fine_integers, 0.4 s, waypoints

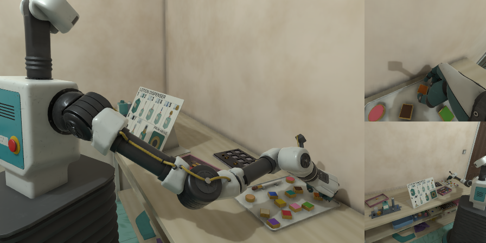R 542 -705 34, 53 13 -84, 23 -97 0, 22, tips 15 21 124, 15 73 125, 6 44 74, -10 40 66, -22 39 60. Base. Camera -386 -730 534, 81 51 -30, 53 -85 1
54233,-70506,3425,-29278,-3431,-8727,2178,1526,2132,12408,1492,7253,12496,604,4365,7423,-996,4028,6599,-2160,3927,5979,0,0,0

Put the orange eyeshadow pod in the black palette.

54179,-70508,1970,-29290,-3623,-8675,2192,1534,2336,12409,1477,7062,12496,596,4369,7385,-1006,3992,6609,-2110,3926,5914,-11,55,0
